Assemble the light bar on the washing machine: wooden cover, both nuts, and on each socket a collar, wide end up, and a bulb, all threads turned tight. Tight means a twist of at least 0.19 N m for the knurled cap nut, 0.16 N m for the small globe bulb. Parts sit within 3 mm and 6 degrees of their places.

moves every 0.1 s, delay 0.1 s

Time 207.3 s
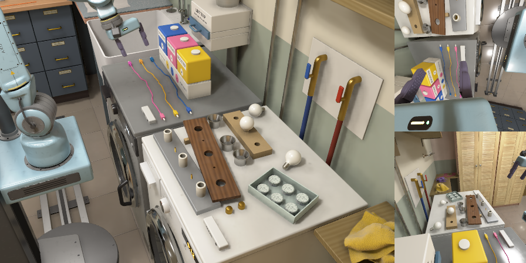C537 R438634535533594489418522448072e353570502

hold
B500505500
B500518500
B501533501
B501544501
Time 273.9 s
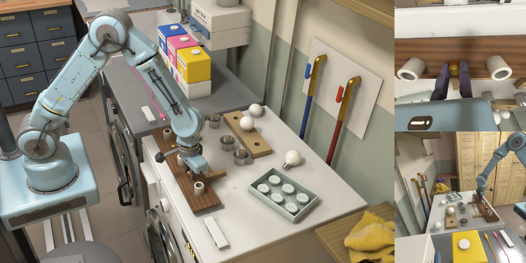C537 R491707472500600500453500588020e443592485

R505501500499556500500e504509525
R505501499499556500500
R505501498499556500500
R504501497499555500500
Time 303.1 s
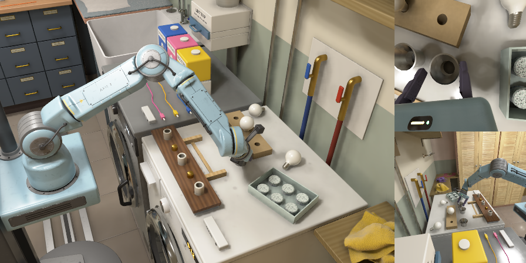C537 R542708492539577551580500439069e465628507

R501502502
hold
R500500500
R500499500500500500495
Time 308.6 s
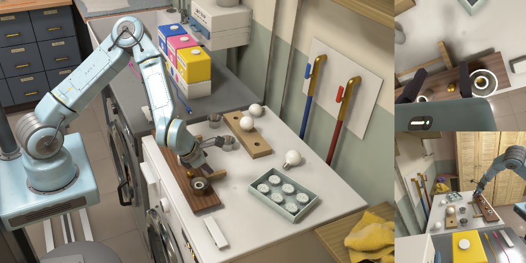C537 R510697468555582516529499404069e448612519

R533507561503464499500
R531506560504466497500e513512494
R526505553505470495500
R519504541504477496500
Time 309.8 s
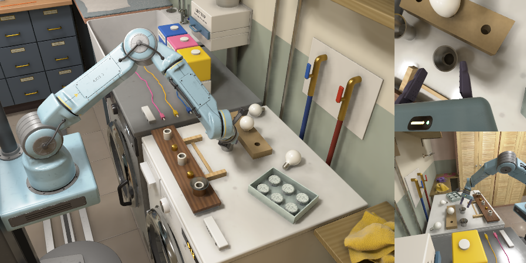C537 R530701507532576556587500450069e456619515

R503513510
R504515512
R505514511
R503509508
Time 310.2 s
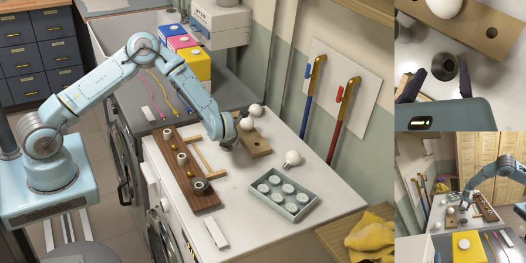C537 R531707511532576556587500450069e457622517

R502506504500500500485
hold
hold
hold
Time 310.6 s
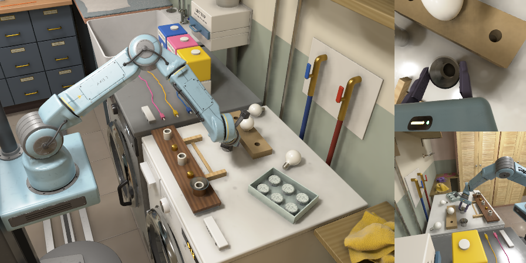C537 R532709513532577556587500450058e458625519

R499499501500500500494
R500495501
R500490500
R497485497500501501500
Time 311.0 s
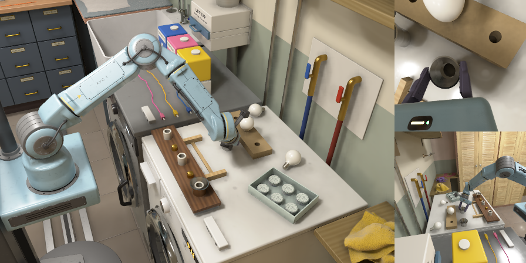C537 R532707513532577556587500450057e457624519

R492483494499504501500
R481484485498512502500e482482510
R468486475498520502500e474478516
R456486467497527502500
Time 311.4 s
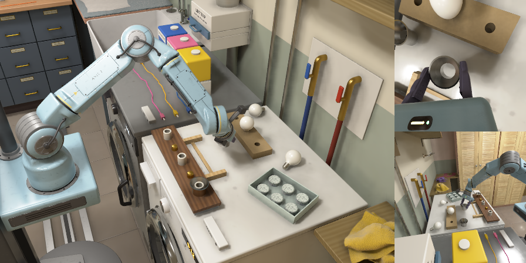C537 R526701508537578550580501440057e453618520

R449485462497531502500
R446484461498533500500
R446484462499533498500e462479517
R449485465500530497500e466484516
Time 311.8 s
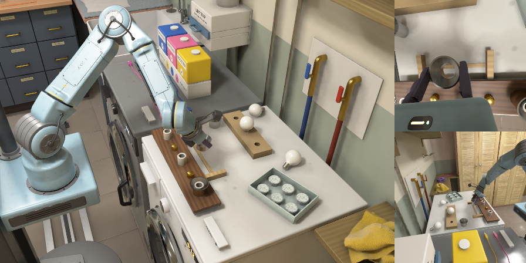C537 R505695492554579527545500411057e437606527

R455487470501527497500e471488513
R470492480501518498500
R484496489500510498500
R495499496
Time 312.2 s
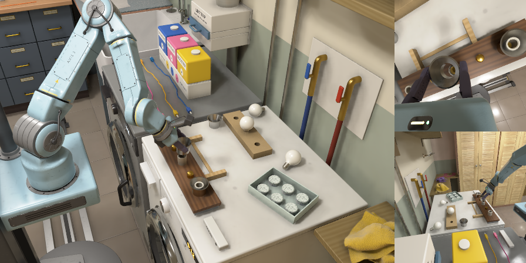C537 R488690481563577509514500401057e425600531

R499500499500501500500
hold
hold
hold
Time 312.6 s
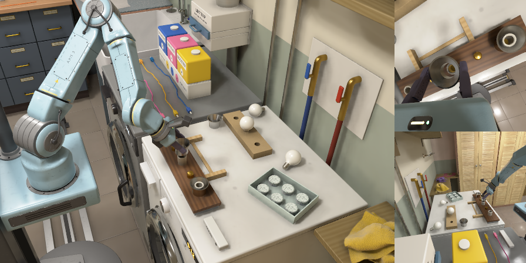C537 R488690480564577508512500401057e424600532

hold
R500502500
R500506500
R500509500499500500500
R500512500
R500514500
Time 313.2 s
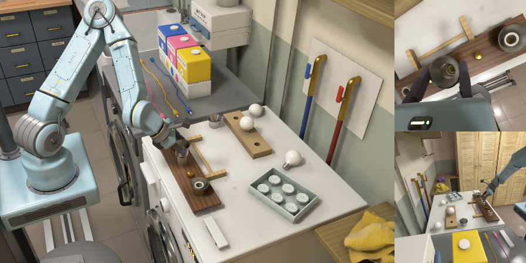C537 R488692480564577507512500401057e426602533

R500515500
R500515500
R500515500
R500511499
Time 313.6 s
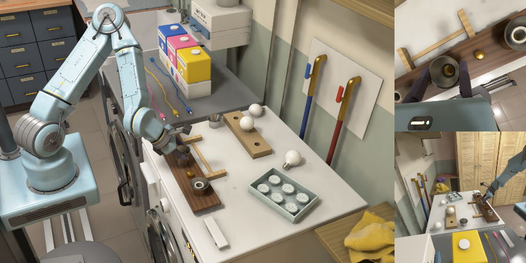C537 R488699480564577507512499401057e431608536

R500507500
hold
R500501500
hold
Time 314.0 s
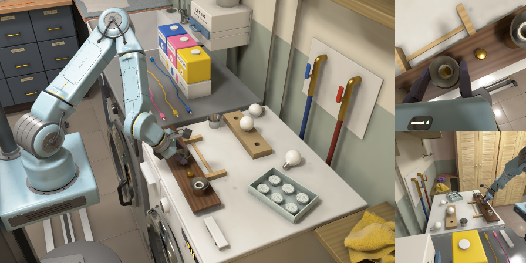C537 R488702480564577507512499401057e434612536

R500501500
R500501500500500500510
R500501500499500500504
hold
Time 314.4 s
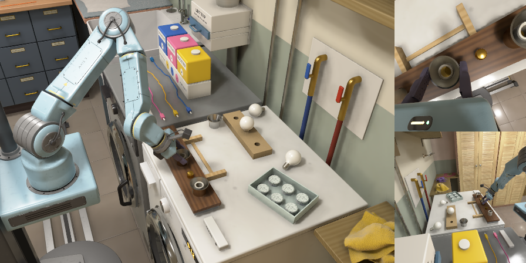C537 R488702480564577507512500401060e434612536

hold
R500499500500500500504
hold
R500500500
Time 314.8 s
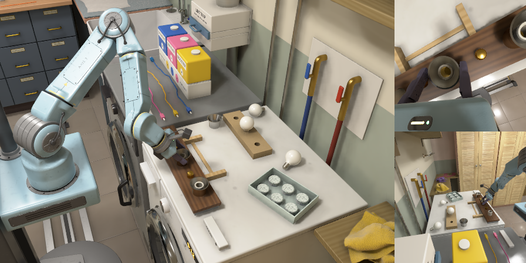C537 R488702480564577507512499401065e434612536

hold
hold
R500499498
R499498497
R498495497
